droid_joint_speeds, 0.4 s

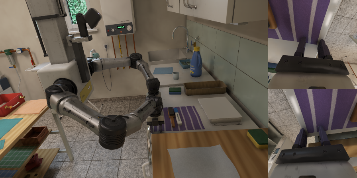R joints 79 39 -93 104 78 -83 -24, 507 -171 865, 1 -1 -100, 100 -2 1, 38. L joints 87 25 -103 98 84 -76 -17, 510 68 866, 1 1 -100, -100 2 -1, 38. Torso joints 291. Base. Camera 506 -961 1499, -11 90 -42, 99 6 -12

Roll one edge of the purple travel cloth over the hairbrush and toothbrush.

[-0.01, 0.00, 0.00, -0.01, -0.01, 0.01, 0.00, 0.59, -0.01, 0.00, 0.00, 0.00, -0.01, 0.01, 0.00, 0.60, 0.000, 0.000, 0.000, 0.000]
